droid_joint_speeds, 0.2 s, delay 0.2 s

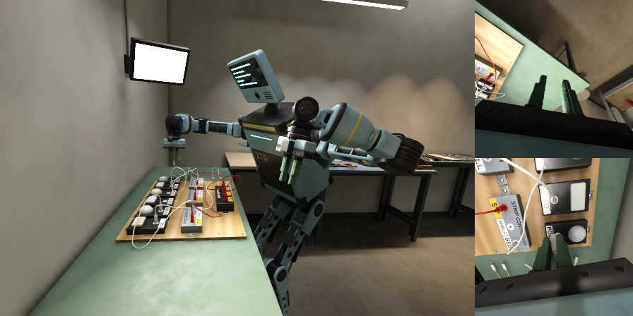R joints 116 57 -83 104 92 -96 153, 500 -308 145, 1 1 -100, 96 -27 1, 11. L joints 148 89 -95 127 -81 102 -139, 368 418 243, 20 1 -98, -3 100 0, 27. Torso joints 412. Base. Camera 849 909 443, -51 -83 -21, -86 51 5

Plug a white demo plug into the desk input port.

[0.57, -1.18, -1.10, -0.66, 0.04, -0.03, -0.15, 1.00, 0.00, 0.00, 0.00, 0.00, 0.00, 0.00, 0.00, 0.76, 0.000, 0.000, 0.000, 0.00]
